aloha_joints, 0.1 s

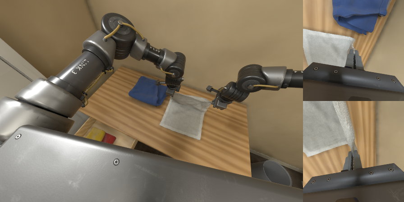R joints 101 38 -123 114 -60 -24 83, 542 -299 997, 36 -8 -93, 91 -18 37, 4. L joints 98 -6 -119 86 -58 -11 81, 573 -29 998, 36 -7 -93, 91 -18 37, 3. Torso joints 849. Base. Head 12 56. Camera 120 14 1533, 55 12 -83, 21 -98 0
[1.713, -0.099, -2.071, 1.499, -1.007, -0.193, 1.414, 0.03, 1.763, 0.669, -2.155, 1.981, -1.044, -0.415, 1.444, 0.04, 0.849, 0.000, 0.000, 0.000, 0.209, 0.979]

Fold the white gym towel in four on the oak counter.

[1.695, -0.088, -2.076, 1.618, -1.025, -0.245, 1.505, 0.00, 1.732, 0.665, -2.172, 2.075, -1.062, -0.469, 1.533, 0.00, 0.849, 0.000, 0.000, 0.000, 0.211, 0.976]
